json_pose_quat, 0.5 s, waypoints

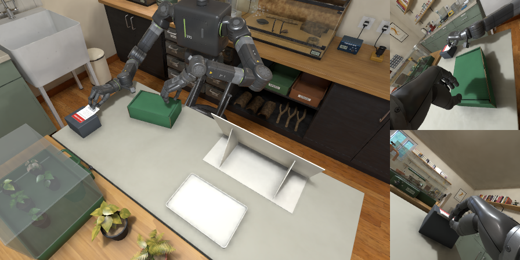R 706 -222 884, 80 -11 -60, 59 -7 80, 0, tips 16 41 123, 25 54 125, 6 55 124, -10 41 57, -21 40 52. L 501 113 942, 6 -9 -99, -59 80 -11, 20, tips 16 -31 124, 21 -65 125, 4 -66 125, -12 -65 121, -27 -67 109. Base. Camera 1176 643 1660, -58 -34 -75, -51 86 1
{"right": {"position": [0.706, -0.222, 0.884], "rotation": [0.341, 0.669, 0.592, 0.293], "gripper": 0.000, "thumb": [0.016, 0.041, 0.123], "index": [0.025, 0.054, 0.125], "middle": [0.006, 0.055, 0.124], "ring": [-0.010, 0.041, 0.057], "little": [-0.021, 0.040, 0.052]}, "left": {"position": [0.501, 0.113, 0.942], "rotation": [0.016, -0.312, 0.948, -0.053], "gripper": 0.020, "thumb": [0.016, -0.031, 0.124], "index": [0.021, -0.065, 0.125], "middle": [0.004, -0.066, 0.125], "ring": [-0.012, -0.065, 0.121], "little": [-0.027, -0.067, 0.109]}, "base": [0.000, 0.000, 0.000]}

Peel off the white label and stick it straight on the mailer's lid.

{"right": {"position": [0.676, -0.217, 0.926], "rotation": [0.367, 0.655, 0.578, 0.319], "thumb": [0.016, 0.052, 0.119], "index": [0.022, 0.045, 0.121], "middle": [0.006, 0.047, 0.122], "ring": [-0.011, 0.042, 0.057], "little": [-0.021, 0.041, 0.051]}, "left": {"position": [0.499, 0.113, 0.943], "gripper": 0.011, "thumb": [0.015, -0.035, 0.124], "index": [0.021, -0.060, 0.125], "middle": [0.004, -0.060, 0.125], "ring": [-0.012, -0.058, 0.121], "little": [-0.027, -0.058, 0.109]}}
